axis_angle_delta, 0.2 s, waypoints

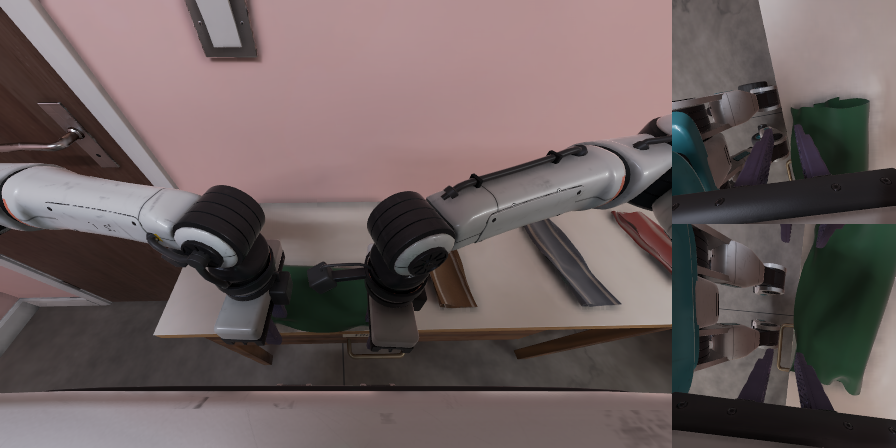R 240 -66 846, -10 0 -100, 99 -4 -10, 34. L 248 106 847, -10 0 -100, 99 -4 -10, 34. Base. Head 0 52. Camera 145 0 1272, 61 0 -79, 0 -100 0

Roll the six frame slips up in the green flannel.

right position: 0.5 0.0 1.8; rotation: 0.00 -1.00 0.00 1.0
left position: 0.5 0.0 1.8; rotation: 0.00 -1.00 0.00 0.5
base: 0.0 0.0 0.0
